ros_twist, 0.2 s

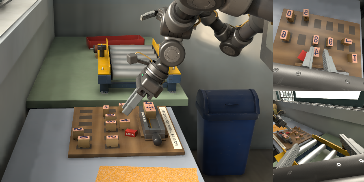R 515 -302 219, 67 73 -13, 73 -62 30, 110. L 584 189 62, 58 3 -82, 7 -100 1, 24. Base. Camera 515 1311 512, 4 -94 -33, -100 -5 2

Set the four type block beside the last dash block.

right_twist: {linear: {x: 0.000, y: 0.000, z: 0.000}, angular: {x: 0.00, y: 0.00, z: 0.00}}
right_gripper: {position: 0.110}
left_twist: {linear: {x: 0.009, y: 0.003, z: -0.012}, angular: {x: 0.01, y: 0.01, z: 0.14}}
left_gripper: {position: 0.024}
cmd_vel: {linear: {x: 0.000, y: 0.000}, angular: {z: 0.00}}
